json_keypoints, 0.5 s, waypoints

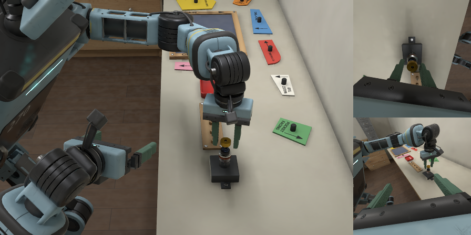R 465 -195 270, 9 93 -36, 100 -7 6, 110. L 611 74 104, 0 0 -100, -100 -8 0, 40. Base. Camera 810 -883 884, -26 77 -59, 95 32 -1
{"right": {"points": [453.9, -306.2, 312.5, 400.4, -189.8, 265.7, 529.7, -199.5, 273.9]}, "left": {"points": [611.1, 73.7, 223.7, 581.2, 72.1, 103.7, 640.7, 76.6, 103.7]}, "base": [0.0, 0.0, 0.000]}

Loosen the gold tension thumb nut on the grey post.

{"left": {"points": [611.3, 73.7, 223.9, 601.1, 71.6, 103.9, 620.8, 76.9, 103.9]}, "base": [-0.2, 0.6, 0.000]}
